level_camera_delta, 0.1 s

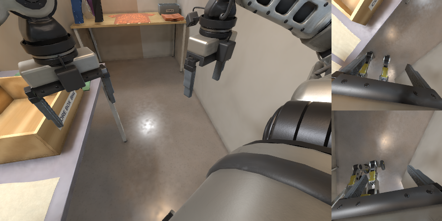R 102 208 317, 0 100 0, 76 0 65, 110. L -184 221 232, 0 100 0, 76 0 65, 110. Base. Head -41 44. Camera 406, 0 70 71, 100 0 0

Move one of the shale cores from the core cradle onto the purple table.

R499500500 L499500500 B500500540
